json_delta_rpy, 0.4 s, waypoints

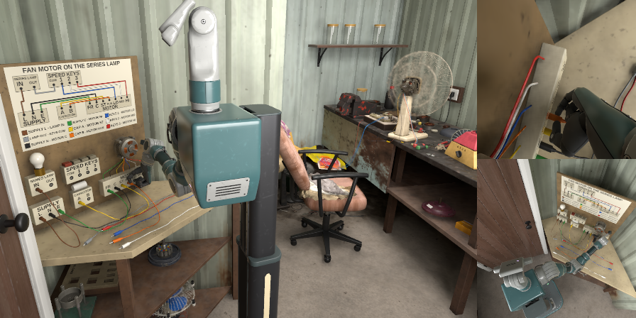R 243 -714 860, 86 6 -51, -47 -30 -83, 3, tips 15 34 106, 18 58 109, 7 45 62, -10 43 56, -22 42 51. Base. Camera 249 788 1520, -32 -88 -35, -94 34 0

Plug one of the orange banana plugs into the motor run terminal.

{"arm": {"position": {"x": 0.7, "y": 0.9, "z": 0.9}, "rotation": {"roll": -0.1, "pitch": 0.0, "yaw": 0.2}, "grip": 0.12, "thumb": {"thumb_x": 2.1, "thumb_y": -4.7, "thumb_z": 0.3}, "index": {"index_x": -1.1, "index_y": 8.5, "index_z": -1.3}, "middle": {"middle_x": 0.0, "middle_y": -1.7, "middle_z": 7.9}, "ring": {"ring_x": 0.0, "ring_y": -1.7, "ring_z": 5.9}, "little": {"little_x": 1.1, "little_y": -1.7, "little_z": 4.8}}, "base": {"forward": -0.2, "left": 0.3, "turn_left": 0.0}}
